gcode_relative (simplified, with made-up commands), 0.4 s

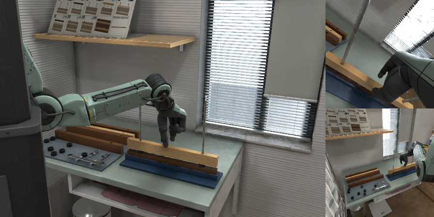R 247 -547 869, 1 -2 -100, 67 -74 2, 19, tips 20 29 149, 20 83 150, 8 52 88, -13 48 79. Base. Camera -745 -152 1342, 89 -33 -31, -34 -94 1

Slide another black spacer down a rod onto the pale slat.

G91 G1 X8.5 Y66.5 Z14.2 A1.0 B-2.4 C-6.6 S19.2
